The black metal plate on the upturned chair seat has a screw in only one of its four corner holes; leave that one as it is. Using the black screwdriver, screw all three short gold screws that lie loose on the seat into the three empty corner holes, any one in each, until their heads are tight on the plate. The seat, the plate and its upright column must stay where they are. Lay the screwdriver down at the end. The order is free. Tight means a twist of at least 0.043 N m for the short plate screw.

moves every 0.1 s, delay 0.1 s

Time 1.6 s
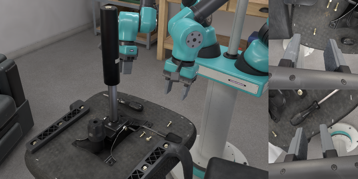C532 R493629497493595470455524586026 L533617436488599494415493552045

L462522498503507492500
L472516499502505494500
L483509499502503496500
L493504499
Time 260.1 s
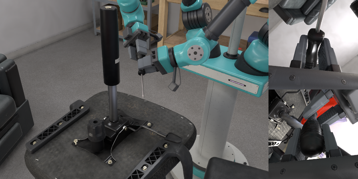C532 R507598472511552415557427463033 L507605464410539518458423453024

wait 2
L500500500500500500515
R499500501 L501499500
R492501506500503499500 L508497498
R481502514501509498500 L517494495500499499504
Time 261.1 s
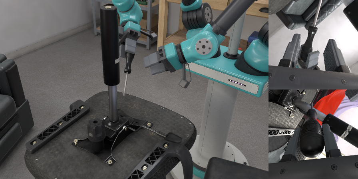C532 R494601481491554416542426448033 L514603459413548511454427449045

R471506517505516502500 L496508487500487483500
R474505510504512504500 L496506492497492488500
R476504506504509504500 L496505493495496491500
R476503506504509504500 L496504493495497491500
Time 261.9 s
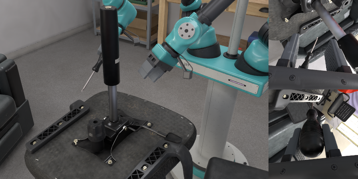C532 R469605491456563435519437425033 L512608451438577487443444440049

R453500476500528495500 L494506490498485487500
R453499474499528493500 L496504494498489492500
R454498472498527492500
R459499469497525491500 L499500499500499499500
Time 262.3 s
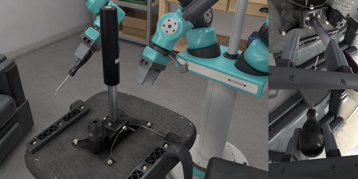C532 R450606482440568458483438424033 L509610447457586474447452430049

R466500463496523489500
R483500459495520487500 L500500500
R506501456496515484500
R525502456497510481500
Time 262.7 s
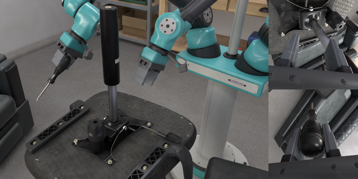C532 R436606467442578476448441438033 L509610446458587473447453429049

R535503458497507479500
R535503464497504480500
R528505472498502484500
R521506478498501487500
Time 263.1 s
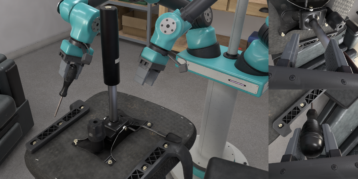C532 R449607449464591478426458448033 L509610446458587473447453429049

R518506481498500488500
R515507483498500490500
R509510488499501493500
R503511493499501496500
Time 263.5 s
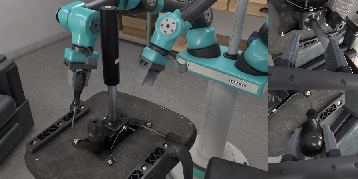C532 R458610441481595476419471449033 L509610446458587474447453429049

R501511495499500497500
R501509496499500498500
hold
hold
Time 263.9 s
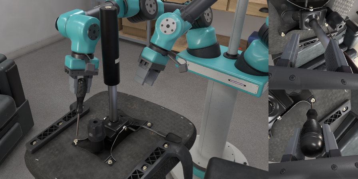C532 R459614438486596475417475450033 L509610446458587474447453429049

hold
R498502497
R498504495501500501500
R499504496
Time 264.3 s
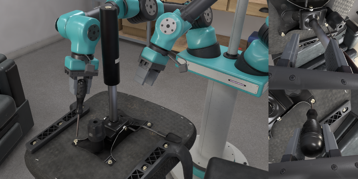C532 R458615437486596475417475450033 L509610446458587474447453429049

hold
hold
R500500500
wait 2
R500501500
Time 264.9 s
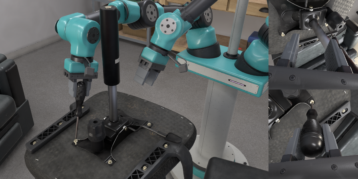C532 R458616436485596476417475450033 L509610446458587474447453429049

R500502499
R499503499
R499503499
R500503500
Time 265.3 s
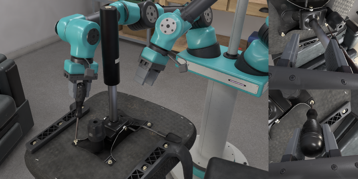C532 R458617436485596476417475450033 L509610446458587474447453429049

R500502500
hold
hold
R500502500497521495500
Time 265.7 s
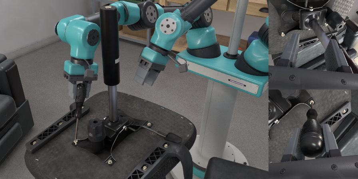C532 R458617436485596476417474450033 L509610446458587474447453429049

R500502500494541490500
R500502500493549488500
R500502500492550488500
R500502501492550488500
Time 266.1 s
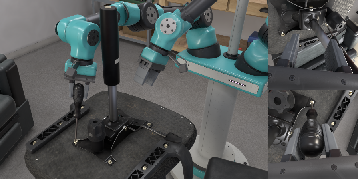C532 R458618436484596477401485505033 L509610446458587474447453429049

R500502501492550488500
R501502500492550488500
R501502500492550488500
R501502499492551487500
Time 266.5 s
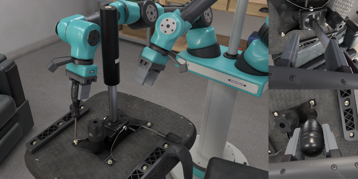C532 R458618437484596477431506572033 L509610446458587474447453429049

R501502499492552487500
R501502499492552487500
R501502499492552487500
R501502499492551488500
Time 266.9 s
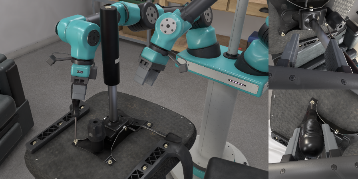C532 R458618437485596478504522597033 L509610446458587474447453429049

R501502499492551488500
R500502499492551488500
R500502499492551488500
R500502498492552488500
